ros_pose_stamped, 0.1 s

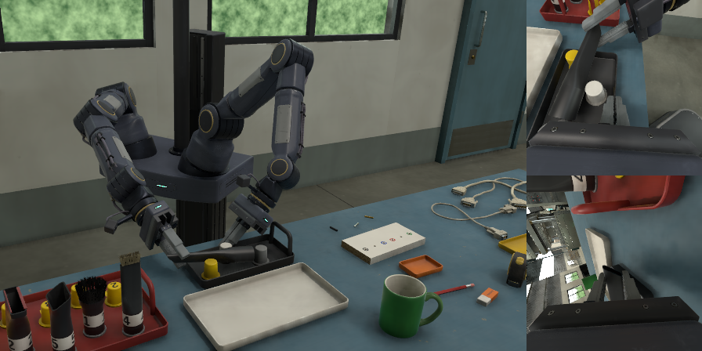R 593 401 48, 27 84 -48, -26 -41 -87, 29. L 454 436 20, 57 -38 -72, -56 -83 0, 2. Camera 1431 948 647, -85 -37 -37, -42 91 5
right_pose: {position: {x: 0.5933, y: 0.4013, z: 0.0485}, orientation: {x: -0.839, y: 0.186, z: -0.046, w: 0.509}}
right_gripper: {position: 0.0288}
left_pose: {position: {x: 0.4537, y: 0.4357, z: 0.0205}, orientation: {x: 0.888, y: -0.270, z: 0.355, w: 0.108}}
left_gripper: {position: 0.0023}

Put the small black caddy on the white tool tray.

right_pose: {position: {x: 0.5974, y: 0.3983, z: 0.0752}, orientation: {x: -0.839, y: 0.185, z: -0.045, w: 0.510}}
right_gripper: {position: 0.0000}
left_pose: {position: {x: 0.4538, y: 0.4360, z: 0.0214}, orientation: {x: 0.888, y: -0.270, z: 0.355, w: 0.108}}
left_gripper: {position: 0.0000}
